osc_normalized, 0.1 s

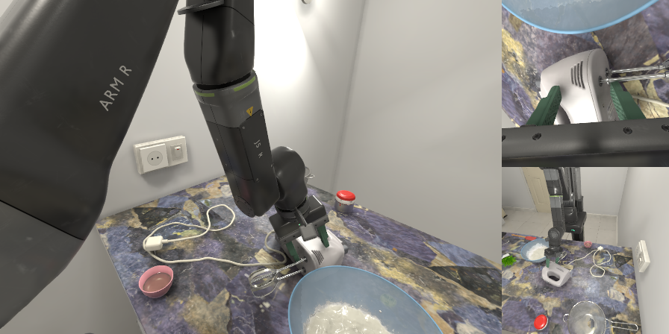R 570 27 74, 35 -18 -92, -80 44 -40, 65. Camera 192 -178 457, 62 67 -40, 74 -68 1

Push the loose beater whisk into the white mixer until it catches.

[0.003, -0.003, -0.001, -0.012, -0.016, -0.007, -0.08]
